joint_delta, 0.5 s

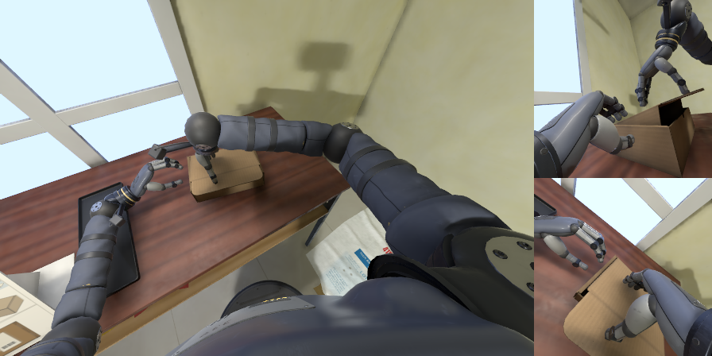R joints 71 13 -76 98 44 -90 67, 521 51 952, -11 -2 -99, 98 19 -11, 94, tips 16 -6 124, 21 103 125, 4 103 125, -13 104 122, -28 102 103. L joints 17 25 -8 75 -54 62 109, 564 162 908, 20 -88 -43, -51 29 -81, 37, tips 15 -21 125, 21 -72 125, 4 -72 125, -12 -73 122, -28 -74 109. Torso joints 705. Base. Head -16 54. Camera 120 -20 1406, 56 -16 -81, -28 -96 0

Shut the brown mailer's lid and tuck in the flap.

R480486485491470507525499t502500500m500500500r500500500l500500500 L670493424302466691356499t500500500i500501500m500501500r500500500l500501500 B500500500
